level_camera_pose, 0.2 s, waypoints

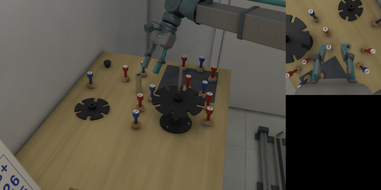R 37 534 917, -38 84 -39, -70 1 71, 43. Base. Camera 664, 1 58 81, 100 -1 0
R509634479462584461430501571043 B500500500

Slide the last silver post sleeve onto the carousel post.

R500634487461584462430500571043
